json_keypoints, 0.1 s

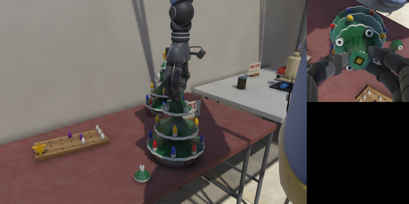R 544 -341 996, 0 1 -100, -10 100 1, 27, tips 0 -25 176, 15 25 177, -15 24 178. Base. Camera 157 336 1268, 55 -75 -37, -81 -59 0
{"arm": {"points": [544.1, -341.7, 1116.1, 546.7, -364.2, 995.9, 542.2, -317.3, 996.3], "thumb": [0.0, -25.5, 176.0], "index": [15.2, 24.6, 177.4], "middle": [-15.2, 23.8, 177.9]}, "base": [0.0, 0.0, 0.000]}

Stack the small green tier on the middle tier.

{"arm": {"points": [543.5, -342.1, 1107.1, 545.7, -357.0, 987.0, 542.7, -325.0, 987.3], "thumb": [0.0, -4.7, 167.9], "index": [15.2, 9.8, 172.6], "middle": [-15.2, 7.0, 172.1]}, "base": [0.0, -0.1, 0.000]}
